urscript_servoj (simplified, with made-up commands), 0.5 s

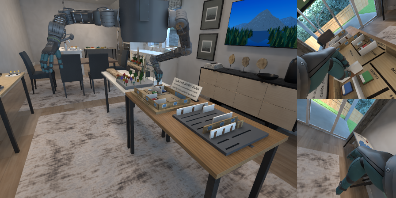R joints 78 110 -97 128 -116 39 -151, 391 -471 1207, 0 0 -100, 100 -1 0, 96, tips 15 -12 123, 21 106 124, 4 106 125, -13 107 122. L joints -48 28 -94 84 -76 -106 147, -255 138 973, 6 3 -100, -89 -44 -7, 3, tips 15 -36 124, 23 -55 126, 6 -53 125, -11 -43 56. Torso joints 618. Base. Camera 1227 17 1366, -93 2 -37, 1 100 2
right: servoj([1.3649, 1.9232, -1.6846, 2.2304, -2.0166, 0.6885, -2.6317])
right: rq_move(0)
right: set_thumb([0.015, -0.012, 0.123])
right: set_index([0.021, 0.106, 0.124])
right: set_middle([0.004, 0.106, 0.125])
right: set_ring([-0.013, 0.107, 0.122])
left: servoj([-0.8357, 0.4843, -1.6459, 1.4576, -1.3310, -1.8436, 2.5578])
left: rq_move(247)
left: set_thumb([0.015, -0.036, 0.124])
left: set_index([0.023, -0.055, 0.126])
left: set_middle([0.006, -0.053, 0.125])
left: set_ring([-0.011, -0.043, 0.056])
set_torso([0.618])
set_base([0.000, 0.000, 0.0000])

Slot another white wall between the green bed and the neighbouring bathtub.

left: servoj([-0.8745, 0.2426, -1.6313, 1.1449, -1.3254, -1.8281, 2.6275])
left: rq_move(255)
left: set_thumb([0.015, -0.050, 0.119])
left: set_index([0.022, -0.049, 0.123])
left: set_middle([0.005, -0.045, 0.121])
set_base([0.000, 0.000, -0.0004])
